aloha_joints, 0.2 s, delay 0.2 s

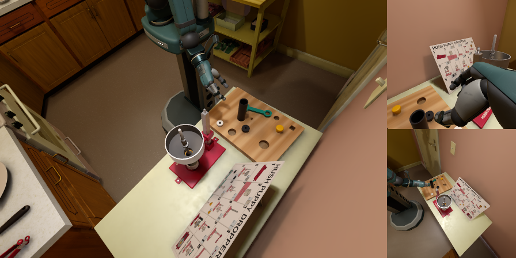R joints -77 28 136 -43 54, 145 518 219, -36 60 -71, 80 59 9, 35, tips 15 12 124, 15 81 125, 6 43 75. Torso joints 668. Base. Camera 518 873 788, -26 -46 -85, -76 64 -11
[-1.339, 0.480, 2.371, -0.742, 0.948, 0.36, 0.015, 0.012, 0.124, 0.015, 0.081, 0.125, 0.006, 0.043, 0.075, 0.668, 0.000, 0.000, 0.000]

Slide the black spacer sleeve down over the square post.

[-1.388, 0.597, 2.341, -0.827, 1.098, 0.36, 0.016, 0.012, 0.124, 0.015, 0.081, 0.125, 0.006, 0.043, 0.074, 0.668, 0.000, 0.000, 0.000]
